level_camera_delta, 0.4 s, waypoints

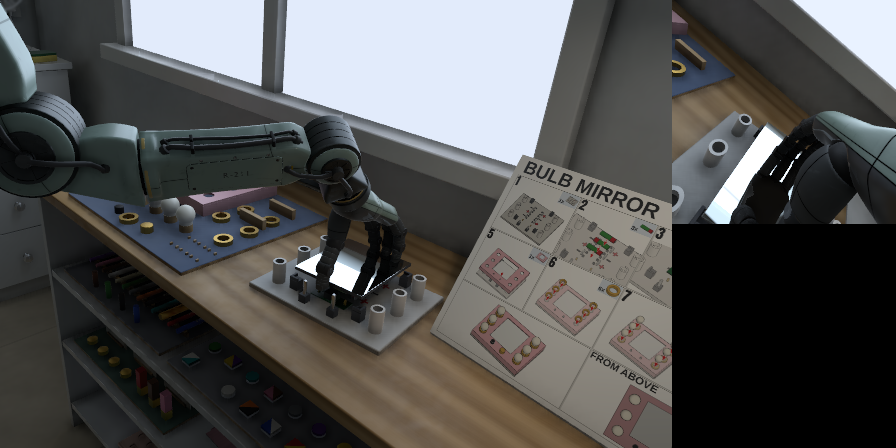R 69 449 799, -1 100 0, 60 0 80, 115, tips 19 -25 141, 27 136 143, 5 135 145, -16 135 140. Base. Camera 498, 4 43 90, 100 -9 0

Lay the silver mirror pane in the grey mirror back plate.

R500516500501500500500t499513504i500488504m501493501r500497502 B500500500
